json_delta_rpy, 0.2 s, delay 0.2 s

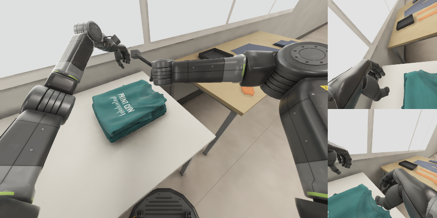R 621 50 1003, 43 39 -81, 88 -38 28, 34, tips 15 22 124, 21 72 125, 4 71 125, -13 72 122, -28 74 109. L 746 218 1000, 11 -9 -99, -92 36 -13, 34, tips 15 -23 124, 21 -71 125, 4 -72 125, -13 -72 121, -28 -74 109. Base. Head 0 42. Camera 130 1 1309, 66 0 -75, 0 -100 0

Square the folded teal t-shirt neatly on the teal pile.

{"right": {"position": {"x": -0.1, "y": -0.9, "z": -0.1}, "grip": 0.36}, "left": {"position": {"x": 0.1, "y": -0.7, "z": 0.0}}, "base": {"forward": 4.7, "left": -30.5, "turn_left": 6.1}}
